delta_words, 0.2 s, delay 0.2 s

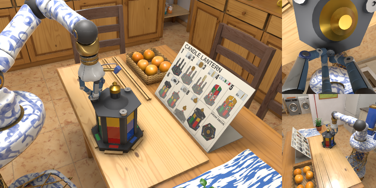R -156 561 704, 2 100 0, -48 1 -88, 14, tips 0 -15 145, -9 14 137, -9 -10 138. Base. Camera 763, 2 61 79, 100 -3 0

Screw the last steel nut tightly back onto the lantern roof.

R right 2 near 2 tipaway 0 open 27t500490501i536504511m481524510 B500500500
